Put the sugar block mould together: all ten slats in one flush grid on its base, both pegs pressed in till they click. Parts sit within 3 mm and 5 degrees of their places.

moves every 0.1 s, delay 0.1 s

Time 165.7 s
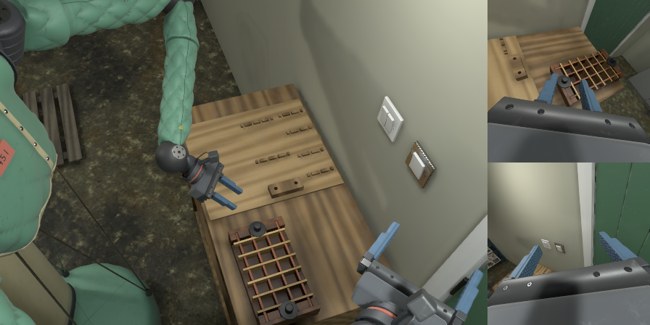C554 R566647321563512577577493437110e450734261 L495771415577558475470500405041e445701548

L499499500
hold
hold
hold
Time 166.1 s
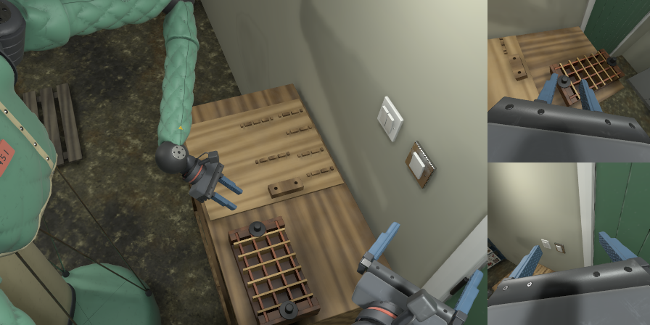C554 R566647321563512577577493437110e450734261 L495771415577558475470500405041e445701548

hold
hold
hold
hold
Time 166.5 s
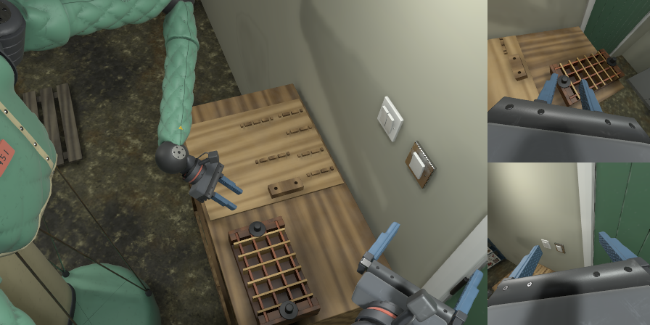C554 R566647321563512577577493437110e450734261 L495771415577558475470500405041e445701548

done
